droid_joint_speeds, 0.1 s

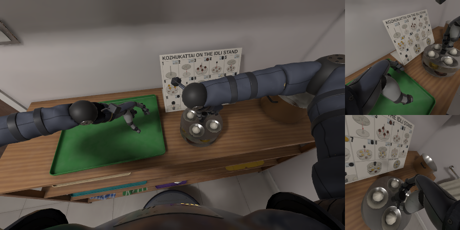R joints 88 32 -104 122 59 -108 143, 451 -157 166, 0 0 -100, 60 -80 0, 27, tips 15 26 124, 23 68 126, 6 68 125, -10 43 56, -22 41 51. L joints 70 62 -93 125 53 -34 68, 442 104 151, -15 -48 -86, -95 31 0, 76, tips 15 -1 124, 24 -92 125, 6 -92 125, -10 -40 66, -21 -39 60. Torso joints 800. Base. Head -3 55. Camera 123 -4 640, 57 -3 -82, -6 -100 0

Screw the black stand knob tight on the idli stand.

[0.19, 0.49, -0.33, 0.52, -0.84, 0.86, -1.40, 0.72, 0.001, -0.040, 0.000, 0.002, 0.032, 0.001, 0.000, 0.021, 0.000, 0.000, 0.000, 0.000, 0.000, 0.000, 0.000, 0.00, -0.02, 0.01, 0.00, -0.02, -0.02, 0.02, 0.21, 0.000, 0.000, 0.000, 0.000, 0.000, 0.000, 0.000, 0.000, 0.000, 0.000, 0.000, 0.000, 0.000, 0.000, 0.000, 0.000, 0.000, 0.000, 0.00, 0.00, 0.00]
